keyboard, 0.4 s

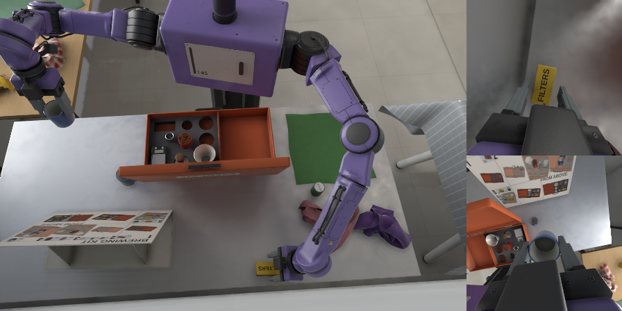R -473 708 439, 0 97 -25, -100 0 -1, 55. L 116 1046 74, -41 91 -4, -3 3 100, 58. Base. Camera 1111, -1 92 40, 100 1 0

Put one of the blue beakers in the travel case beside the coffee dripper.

R> x5 L> a4 f9
